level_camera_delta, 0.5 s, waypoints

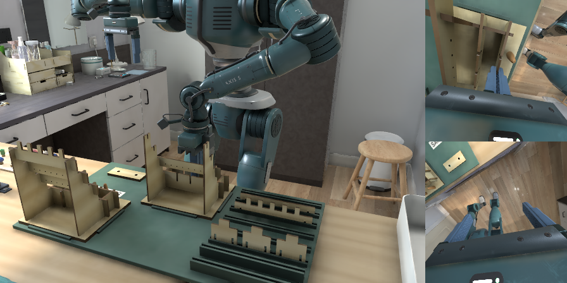R -282 175 1149, 0 100 0, -79 0 61, 110. L -47 429 844, -1 100 1, 38 0 92, 3. Base. Camera 487, 0 38 93, 100 1 0

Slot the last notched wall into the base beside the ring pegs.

R499500499500500500500 L501500500500500499516 B500500500
